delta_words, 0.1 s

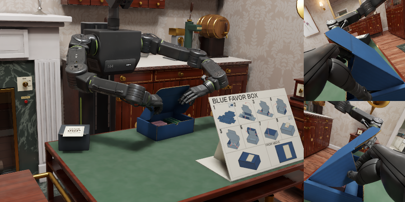R 20 421 1446, 0 82 57, 80 -34 49, 0, tips 15 35 103, 14 45 105, 4 44 104, -10 38 101, -23 42 91. L 181 416 1575, -53 84 7, 64 35 68, 81, tips 13 11 103, 17 -89 104, 3 -89 105, -11 -90 102, -23 -87 86. Base. Camera 556, 1 26 97, 100 -4 0

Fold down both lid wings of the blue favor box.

R down 2 tipaway 0t493519491i503485494m500485490r501497499l500500500 L right 34 up 26 away 12 tipnear 11 ccw 1 tipright 8 close 1t500500500i500501500m500500500r500501500l500500500 B500500500
